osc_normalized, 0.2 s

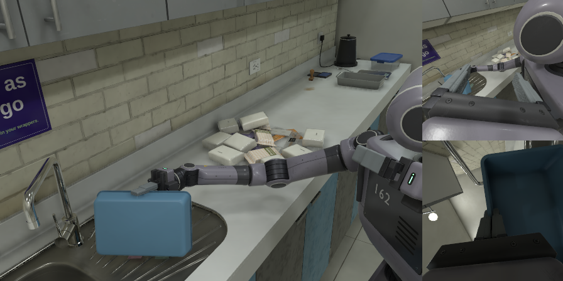R 728 -260 1070, 73 66 17, 6 19 -98, 7. L 265 101 1297, 12 -99 -12, -91 -6 -42, 94. Camera 640 611 1613, -13 -90 -42, -99 16 -5

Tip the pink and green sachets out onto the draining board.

[-0.001, -0.005, -0.010, 0.058, -0.010, 0.000, 1.00, 0.000, 0.001, 0.000, 0.000, 0.000, 0.000, -1.00]
